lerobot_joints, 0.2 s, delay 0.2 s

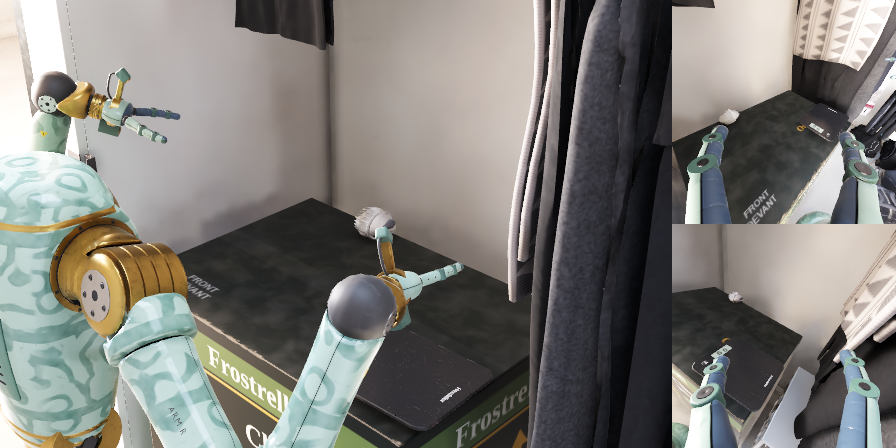R joints -11 46 68 129 98 -79 54, 293 -358 1151, 88 37 -30, 46 -82 34, 83, tips 0 -49 96, 0 49 97. L joints 34 41 22 144 -92 88 -79, 318 160 1186, 65 -69 -30, -73 -69 1, 83, tips 0 50 96, 0 -49 97. Torso joints 397. Camera -409 -963 1691, 61 64 -46, 72 -70 -2
{"right_j1.pos": -11.5, "right_j2.pos": 46.3, "right_j3.pos": 68.5, "right_j4.pos": 128.7, "right_j5.pos": 97.8, "right_j6.pos": -78.9, "right_j7.pos": 54.2, "right_grip.pos": 100, "right_thumb_x.pos": 0.0, "right_thumb_y.pos": -49.5, "right_thumb_z.pos": 96.5, "right_index_x.pos": 0.0, "right_index_y.pos": 49.0, "right_index_z.pos": 96.9, "left_j1.pos": 33.9, "left_j2.pos": 40.6, "left_j3.pos": 22.2, "left_j4.pos": 143.7, "left_j5.pos": -91.6, "left_j6.pos": 88.5, "left_j7.pos": -79.3, "left_grip.pos": 100, "left_thumb_x.pos": 0.0, "left_thumb_y.pos": 49.7, "left_thumb_z.pos": 96.4, "left_index_x.pos": 0.0, "left_index_y.pos": -49.4, "left_index_z.pos": 96.7, "t1.pos": 396.6}

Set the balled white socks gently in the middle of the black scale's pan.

{"right_j1.pos": -11.9, "right_j2.pos": 45.1, "right_j3.pos": 70.5, "right_j4.pos": 129.4, "right_j5.pos": 98.8, "right_j6.pos": -80.3, "right_j7.pos": 54.0, "right_grip.pos": 100, "right_thumb_x.pos": 0.0, "right_thumb_y.pos": -49.5, "right_thumb_z.pos": 96.5, "right_index_x.pos": 0.0, "right_index_y.pos": 49.0, "right_index_z.pos": 96.9, "left_j1.pos": 36.4, "left_j2.pos": 39.6, "left_j3.pos": 7.2, "left_j4.pos": 140.3, "left_j5.pos": -110.5, "left_j6.pos": 84.8, "left_j7.pos": -75.7, "left_grip.pos": 100, "left_thumb_x.pos": 0.0, "left_thumb_y.pos": 49.7, "left_thumb_z.pos": 96.4, "left_index_x.pos": 0.0, "left_index_y.pos": -49.4, "left_index_z.pos": 96.7, "t1.pos": 396.6}
